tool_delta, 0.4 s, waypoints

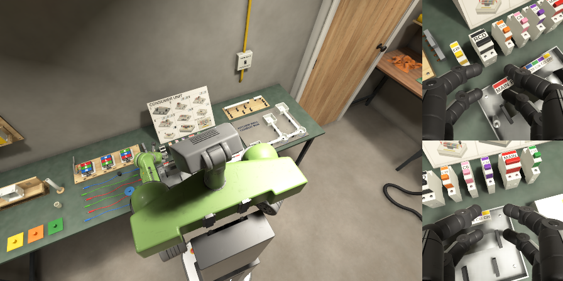R -152 1168 784, -11 79 60, 98 0 18, 26, tips 18 -21 147, 18 21 146, -18 21 146, -18 -21 147. L -320 1168 753, 9 79 61, 99 0 -13, 26, tips 19 21 146, 18 -21 146, -18 -21 146, -18 21 147. Base. Camera 2161, -1 80 60, 100 1 0

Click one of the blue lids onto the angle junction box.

R500500500500500500501t500500500i500499500m500499500r500500500 L500500500500500500500t500499500i500501500m500501500r500499500 B461597503
